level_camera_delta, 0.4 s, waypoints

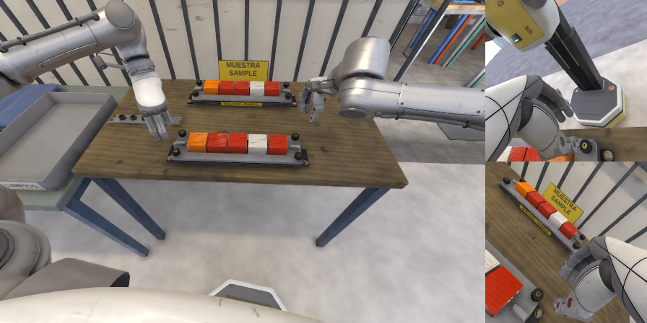R 203 389 492, 0 100 0, -15 0 99, 32, tips 15 26 134, 26 75 135, 7 75 136, -11 44 71. L -238 388 420, 0 100 0, -44 0 90, 32, tips 15 -27 134, 25 -75 136, 7 -75 135, -11 -44 71. Base. Head 11 52. Camera 1400, 0 79 62, 100 0 0

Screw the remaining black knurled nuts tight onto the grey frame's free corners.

R533498478500500500499t500499500i500500500m500500500r500500499 L466499481499500500501t500500501i500500500r500500500 B500500500
